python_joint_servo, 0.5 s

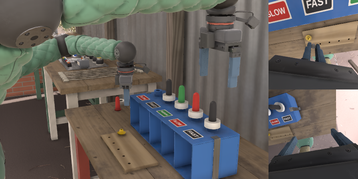R joints -23 133 32 95 129 -88 25, 721 -440 399, 0 0 -100, 0 -100 0, 110. L joints 103 41 -91 115 101 -92 51, 669 93 171, 0 0 -100, -40 -92 0, 14. Torso joints 472. Base. Camera 237 -1101 611, 35 89 -29, 93 -37 -2
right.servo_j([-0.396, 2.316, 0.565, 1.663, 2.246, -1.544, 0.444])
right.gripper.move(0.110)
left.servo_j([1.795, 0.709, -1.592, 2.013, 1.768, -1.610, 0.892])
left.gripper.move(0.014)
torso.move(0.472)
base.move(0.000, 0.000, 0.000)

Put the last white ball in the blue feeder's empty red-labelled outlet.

right.servo_j([-0.396, 2.315, 0.565, 1.664, 2.245, -1.543, 0.444])
left.servo_j([1.821, 0.691, -1.596, 1.775, 1.779, -1.664, 0.852])
left.gripper.move(0.008)
